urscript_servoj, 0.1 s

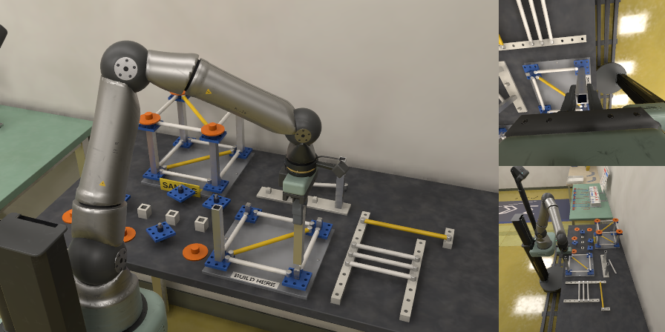R joints -3 22 -65 110 22 62 19, 320 -340 217, 0 0 -100, -100 0 0, 20. Torso joints 530. Base. Camera -714 -633 1032, 78 31 -54, 36 -93 -2
servoj([-0.0447, 0.3799, -1.1277, 1.9182, 0.3911, 1.0842, 0.3240])
rq_move(209)
set_torso([0.530])
set_base([0.000, 0.000, 0.0000])

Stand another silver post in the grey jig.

servoj([-0.0439, 0.3819, -1.1258, 1.9241, 0.3926, 1.0773, 0.3224])
rq_move(255)
